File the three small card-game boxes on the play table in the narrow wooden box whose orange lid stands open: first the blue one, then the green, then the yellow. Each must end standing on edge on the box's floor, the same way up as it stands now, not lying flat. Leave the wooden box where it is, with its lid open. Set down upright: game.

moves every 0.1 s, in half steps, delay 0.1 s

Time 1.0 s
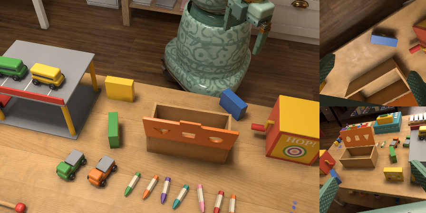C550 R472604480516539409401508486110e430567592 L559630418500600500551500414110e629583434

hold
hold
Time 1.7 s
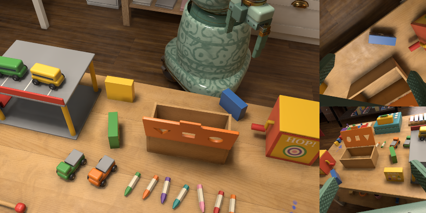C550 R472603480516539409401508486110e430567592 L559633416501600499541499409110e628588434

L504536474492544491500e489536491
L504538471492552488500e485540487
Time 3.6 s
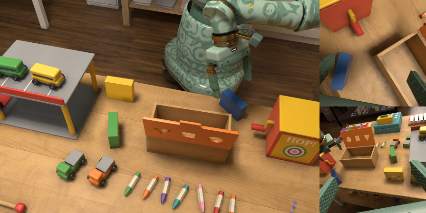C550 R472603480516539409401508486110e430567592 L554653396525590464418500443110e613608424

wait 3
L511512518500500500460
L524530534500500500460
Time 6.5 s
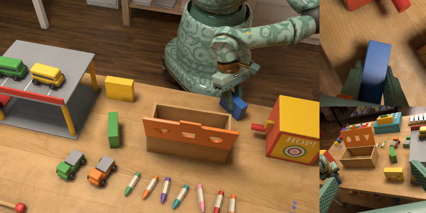C550 R472603480516539409401508486110e430567592 L565687408524590464416501445028e621628445

hold
L500470500500504500500
L498438499500510500500
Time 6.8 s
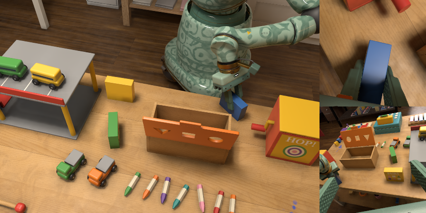C550 R472603480516539409401508486110e430567592 L565687408524590464416501445028e622627445

L492416493500520500500e515466486
L488408487500528500500
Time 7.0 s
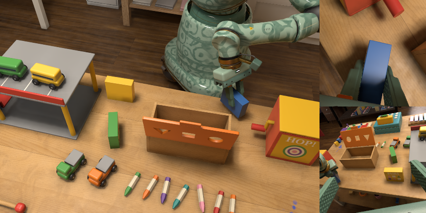C550 R472603480516539409401508486110e430567592 L564679408522590463414500450028e623623443

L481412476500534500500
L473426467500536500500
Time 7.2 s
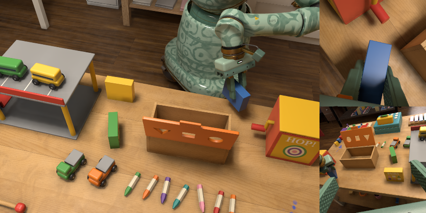C550 R472603480516539409401508486110e430567592 L563669406518590460408500460028e624619441

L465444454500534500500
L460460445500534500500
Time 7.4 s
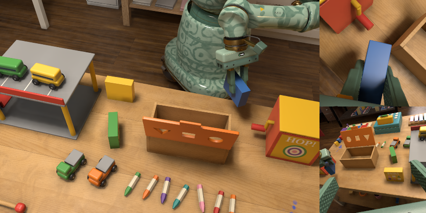C550 R472603480516539409401508486110e430567592 L559661402512590458404500473028e623617438

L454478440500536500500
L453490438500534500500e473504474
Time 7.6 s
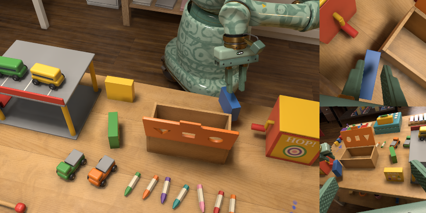C550 R472603480516539409401508486110e430567592 L555658396507590457401501485026e621616435

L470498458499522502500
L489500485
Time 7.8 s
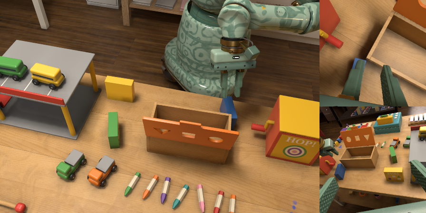C550 R472603480516539409401508487110e430567592 L550657389502590457400501497026e618617433

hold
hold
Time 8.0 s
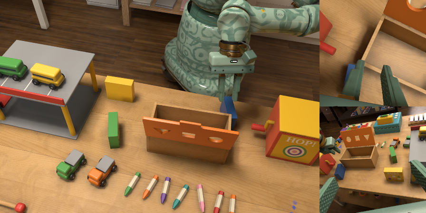C550 R472603480516539409401508486110e430567592 L550657388501590456400501499026e618617433

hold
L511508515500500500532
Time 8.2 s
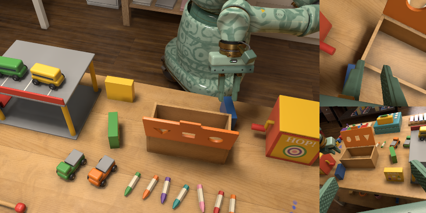C550 R472603480516539409401508486110e430567592 L549657388501590456400500499026e618617433

L521522528503500500500
L528540538503498500500
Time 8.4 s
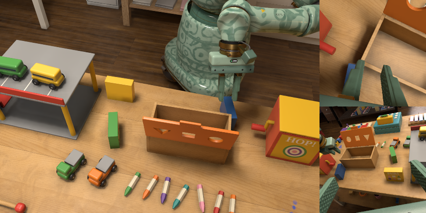C550 R472603480516539409401508486110e430567592 L551659390501590456400500499041e620619436

L531550540504498501500
L530544539504498501500
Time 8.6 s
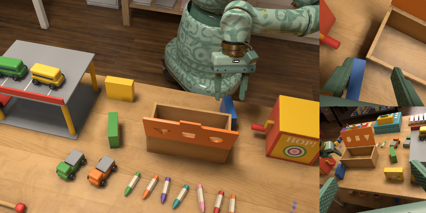C550 R472603480516539409401508486110e430567592 L554664395501591458400500498058e623622442

L525530535503498500500
L516516522
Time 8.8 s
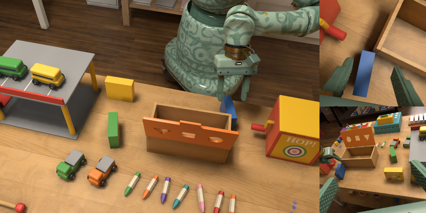C550 R472603480516539409401508486110e430567592 L557668399501591459400500497058e625624447

hold
hold
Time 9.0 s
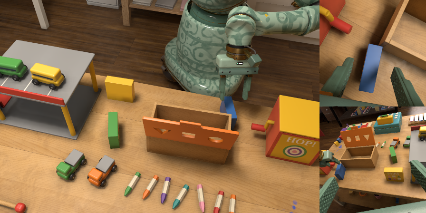C550 R472603480516539409401508486110e430567592 L558669400501591459400500497058e625624448

hold
L500524494
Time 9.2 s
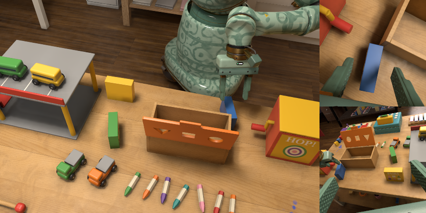C550 R472603480516539409401508486110e430567592 L558669400501591459400500497058e625624447

L498552490e491522511
L498566490e490528515
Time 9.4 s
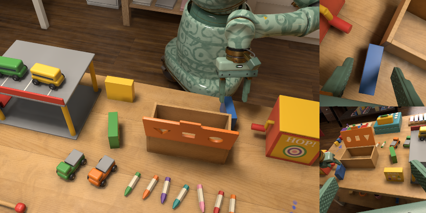C550 R472603480516539409401508486110e430567592 L558675399501591459400500497058e624627448

L500566494e490524515
L501552498e494518513
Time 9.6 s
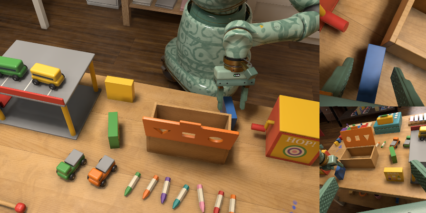C550 R472603480516539409401508486110e430567592 L557684398501591459400500497058e623629450

L502536501
L500518503
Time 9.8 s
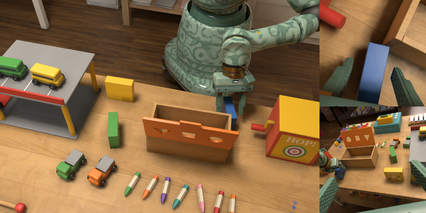C550 R472603480516539409401508486110e430567592 L557687398501591459400500497058e623631451

hold
hold
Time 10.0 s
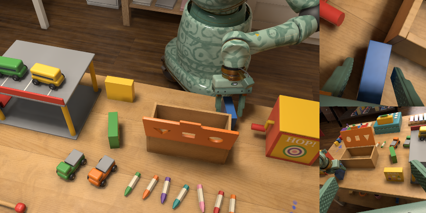C550 R472603480516539409401508486110e430567592 L557687399501591459400500497058e623631451

L502500501500500500468
hold
L501498498
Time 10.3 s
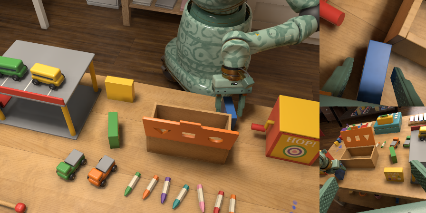C550 R472603480516539409401508486110e430567592 L557687399501591459400500497031e623631451

hold
L500498500
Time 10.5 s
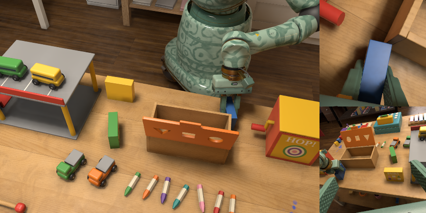C550 R472603480516539409401508486110e430567592 L557687398501591459400500497028e623631451

hold
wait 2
L500472503500502500500
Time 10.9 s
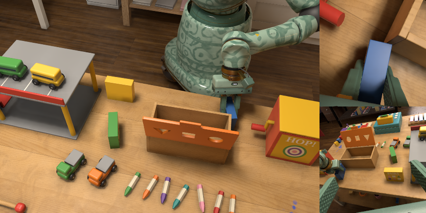C550 R472603480516539409401508486110e430567592 L557687398501591459400500497028e623631451

L500442506
L499418507500506500500
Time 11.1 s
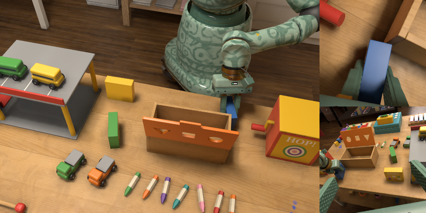C550 R472603480516539409401508486110e430567592 L557683399501591459400500498028e624629450

L495406506500510500500e510468479
L486402498500512500500e502466467
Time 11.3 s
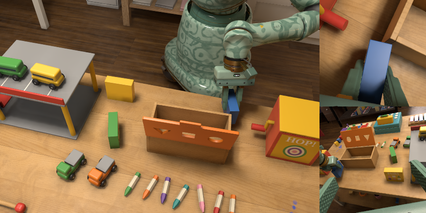C550 R472603480516539409401508486110e430567592 L557674399500591459400500501028e625625448

L475410483500514500500e488462450
L460436458500514500500
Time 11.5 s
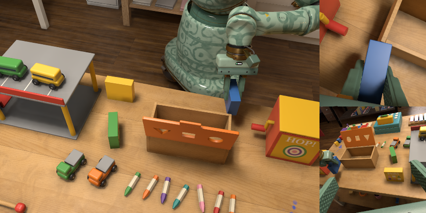C550 R472603480516539409401508486110e430567592 L555664399498591459400500505028e624621443

L447464436500514500500
L445490423502512501500
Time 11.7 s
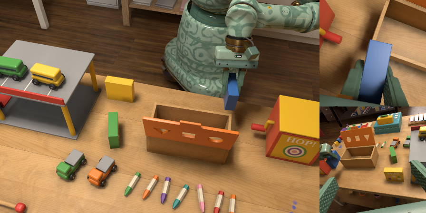C550 R472603480516539409401508486110e430567592 L551658393496591459401500511028e620617435

L447504420502512501500
L455508427499510502500e457474452
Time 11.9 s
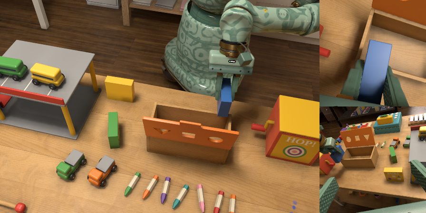C550 R472603480516539409401508487110e430567592 L545658385494592461401500515028e615613428

L464504437499508502500e463478463
L482502463e479490482
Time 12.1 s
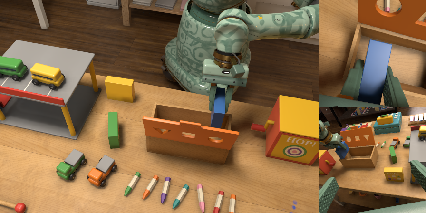C550 R472603480516539409401508487110e430567592 L540659377493592460402501518028e611610424

L495500488
hold
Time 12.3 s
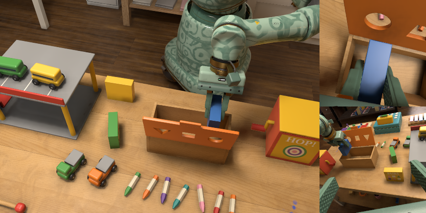C550 R472603480516539409401508486110e430567592 L539659374492592461402500520028e610610423

hold
L500526500499502502500
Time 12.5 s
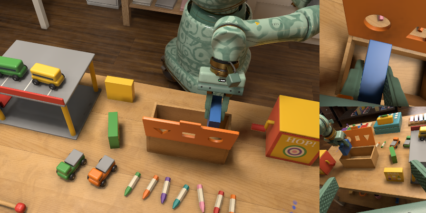C550 R472603480516539409401508486110e430567592 L539659374492592460402500520028e610610423

L502554501
L503574500
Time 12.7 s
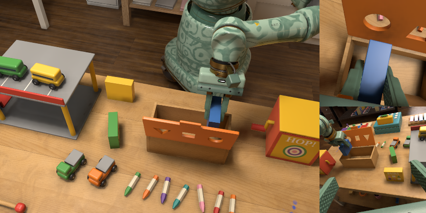C550 R472603480516539409401508486110e430567592 L539663374491591460402500521028e610613424

L502580501e493542515
L502574501e490546518
